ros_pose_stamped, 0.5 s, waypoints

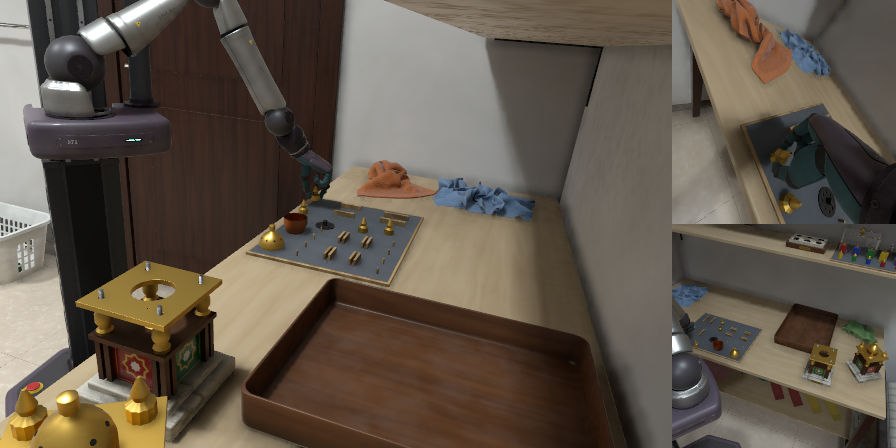R 152 564 46, 0 0 -100, 26 96 0, 9, tips 15 29 124, 16 63 125, 6 44 67, -10 40 59, -21 39 54. Camera 1263 -113 472, -77 52 -37, 53 84 8
pose: {position: {x: 0.1516, y: 0.5643, z: 0.0460}, orientation: {x: 0.133, y: 0.991, z: -0.001, w: 0.000}}
gripper: {position: 0.0091}
thumb: {thumb_x: 0.0153, thumb_y: 0.0294, thumb_z: 0.1242}
index: {index_x: 0.0158, index_y: 0.0631, index_z: 0.1251}
middle: {middle_x: 0.0064, middle_y: 0.0439, middle_z: 0.0671}
ring: {ring_x: -0.0095, ring_y: 0.0395, ring_z: 0.0591}
little: {little_x: -0.0210, little_y: 0.0393, little_z: 0.0537}

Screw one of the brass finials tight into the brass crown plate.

pose: {position: {x: 0.1517, y: 0.5642, z: 0.0540}, orientation: {x: 0.131, y: 0.991, z: -0.002, w: -0.002}}
gripper: {position: 0.0000}
thumb: {thumb_x: 0.0161, thumb_y: 0.0406, thumb_z: 0.1213}
index: {index_x: 0.0173, index_y: 0.0522, index_z: 0.1220}
middle: {middle_x: 0.0065, middle_y: 0.0449, middle_z: 0.0630}
ring: {ring_x: -0.0105, ring_y: 0.0413, ring_z: 0.0566}
little: {little_x: -0.0211, little_y: 0.0405, little_z: 0.0516}
